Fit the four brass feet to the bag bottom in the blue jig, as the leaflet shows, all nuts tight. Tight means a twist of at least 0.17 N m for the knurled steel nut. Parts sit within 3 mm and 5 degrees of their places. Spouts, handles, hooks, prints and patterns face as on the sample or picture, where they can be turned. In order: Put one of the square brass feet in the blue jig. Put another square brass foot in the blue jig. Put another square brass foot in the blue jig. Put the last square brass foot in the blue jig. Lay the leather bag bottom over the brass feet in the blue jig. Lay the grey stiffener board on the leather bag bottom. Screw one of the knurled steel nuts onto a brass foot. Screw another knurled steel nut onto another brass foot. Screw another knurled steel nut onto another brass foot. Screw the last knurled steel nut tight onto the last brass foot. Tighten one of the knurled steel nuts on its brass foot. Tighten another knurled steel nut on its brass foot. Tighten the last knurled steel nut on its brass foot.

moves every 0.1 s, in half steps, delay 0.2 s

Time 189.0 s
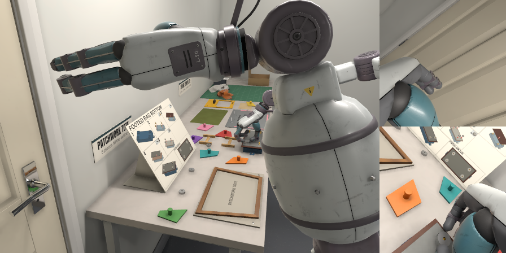C522 R572648567501600500401501483015t524534633i526582635m509555592e700551556 L468513354428509569566481572119t521514652i530370654m506370654e571607314

R496500499500432500500
R499500497499422497500
R499502497499408497500e408530488
R499502497501394498500
R497502497501386498500
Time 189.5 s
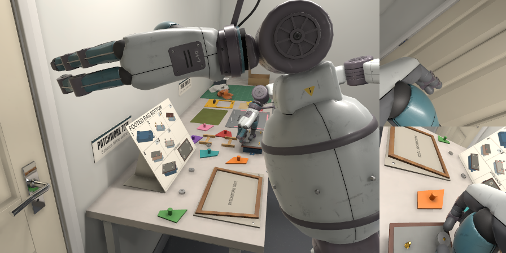C522 R572648566501600500429501430015t524534633i526582635m509555592e689556555 L469513354428509569566481572119t521514652i530370654m506370654e571607314

R500500496500382496500e362520463
R501502496502382494500
R501500498504382495500e381498459
R503502497504382495500
R503498499504382495500
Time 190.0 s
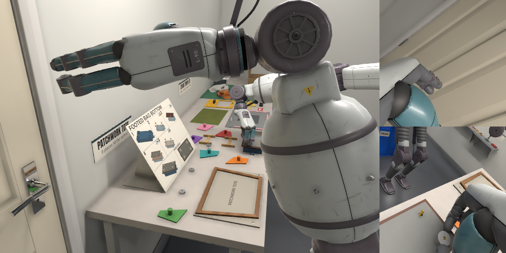C522 R571648566499600500523500403015t524534633i526582635m509555592e659562548 L468513355428510569566481572119t521514652i530370654m506370654e571607314

R502500501505406493500e456488481
R499500502504452495500
R501500503
hold
hold
